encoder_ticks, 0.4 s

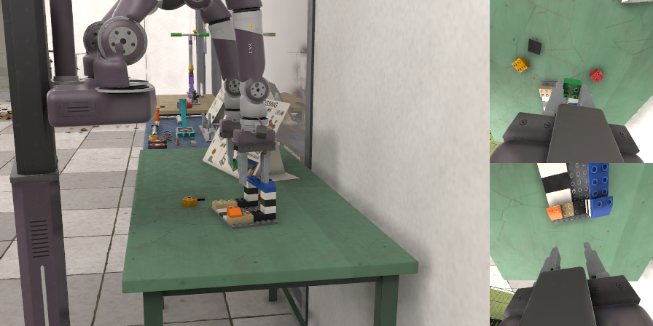R joints 5 31 41 102 2 6 -98, 364 -215 138, -1 0 -100, 100 2 -1, 48. L joints -20 43 31 92 -1 14 105, 411 59 125, 1 0 -100, 99 -10 1, 31. Torso joints 791. Base. Camera -101 -1500 480, 32 92 -22, 95 -33 0
2106,2399,2515,3209,2066,2120,933,48,1816,2536,2401,3093,2037,2202,3246,31,791,0,0,2048

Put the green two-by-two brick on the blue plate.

2174,2571,2492,3195,2064,1987,867,48,1708,2606,2347,2988,2058,2292,3413,0,792,0,0,2048
